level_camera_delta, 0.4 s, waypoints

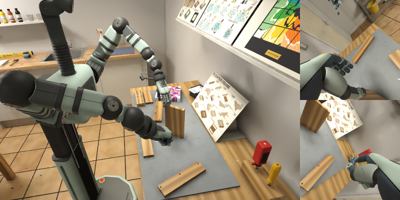R 9 501 486, 0 100 0, 88 0 47, 0, tips 28 65 80, 24 89 104, 5 34 54, -8 32 50. L 31 543 851, -1 100 1, -40 -1 92, 50, tips 13 -8 105, 18 -71 106, 4 -70 106, -10 -72 102. Base. Camera 816, -3 53 85, 100 7 0

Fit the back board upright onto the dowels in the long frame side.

R500500500t500500500i501503498m500500500r500499500 L548500513499558499493t500497500i500503500m500502499r500504500 B500500500
